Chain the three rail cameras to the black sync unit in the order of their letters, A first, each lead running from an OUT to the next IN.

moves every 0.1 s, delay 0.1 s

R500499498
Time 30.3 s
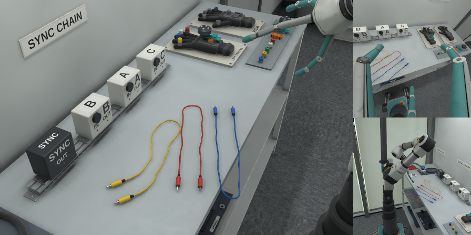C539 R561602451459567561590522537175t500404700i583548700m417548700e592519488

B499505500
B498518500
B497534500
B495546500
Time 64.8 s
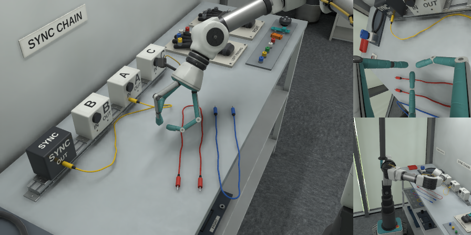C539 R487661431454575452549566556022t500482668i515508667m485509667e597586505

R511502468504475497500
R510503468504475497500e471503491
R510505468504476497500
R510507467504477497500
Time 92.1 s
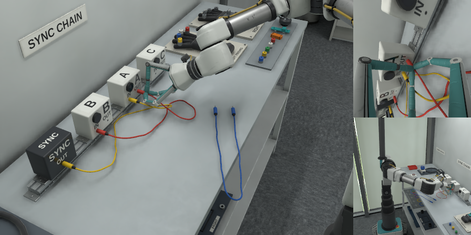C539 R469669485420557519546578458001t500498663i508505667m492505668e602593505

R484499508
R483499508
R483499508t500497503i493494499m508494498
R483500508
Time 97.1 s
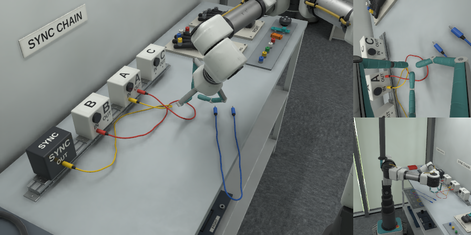C539 R512663475480579558514561422022t500482667i515508668m485509668e582589500

R533513491496520494500e491484496
R531515492496517495500e495489497
R526516493497512496500e498494499
R520514495498509497500e501501501
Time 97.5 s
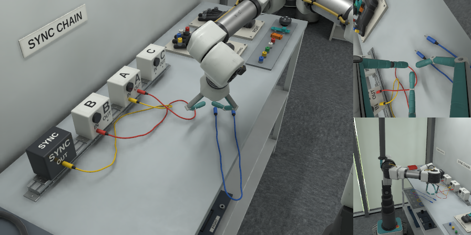C539 R523667472496582557501557418022t500482667i515508668m485509668e578584498

R513509497
R506504498
hold
hold
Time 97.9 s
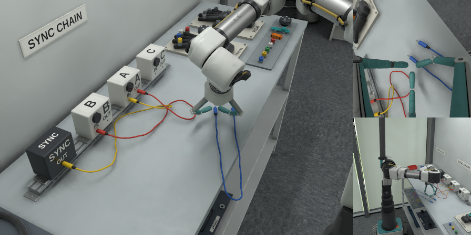C539 R528671471502583556496556417022t500482667i515508668m485509668e578584498

hold
R502505501
R503510504499499500500
R504515506
R504517506
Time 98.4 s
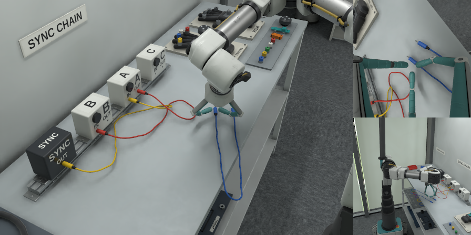C539 R529673472502583555497555417022t500482667i515508668m485509668e578585498

R503517504500499500500
R502515502
R501512500
R501509499
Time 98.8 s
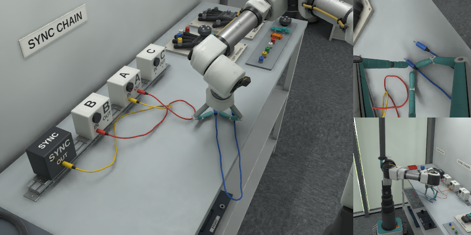C539 R530678474502583555498555417022t500482667i515508668m485509668e580588499

R500505499
hold
Ri500502500
Ri500502501m500502501
Ri500503501
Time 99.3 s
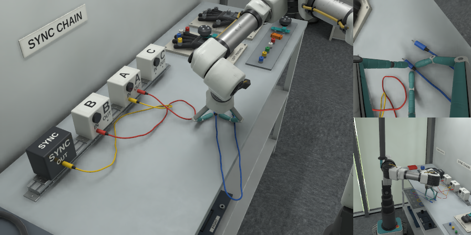C539 R529680474502584555498555416021t500482667i515507667m485507667e580589499

hold
R500502499t500505500i496499501m504499501
R500503500
Rt500505500i496499501m504499501
Rt500505500i495499500m504499500
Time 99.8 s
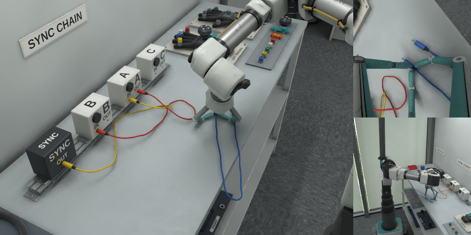C539 R529680474502584555498555416014t500487667i513505667m488505667e580589499

Rt500500501i495499500m504499500
R501503500t500499500i495499500m504499500
R501500499i500501500m504499500
R500494499m504499501
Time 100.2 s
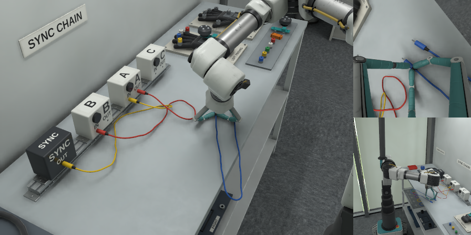C539 R529680474502584555498555416009t500487667i509503667m491503667e580589499

R497483498501498501500i499502500m500502500
R493470495501496501500t500503499i496499499m502500499
R485463490502492502500t500505497i493497496m504498496
R475463483503487504500t500506497i492496496m507497496e489477494
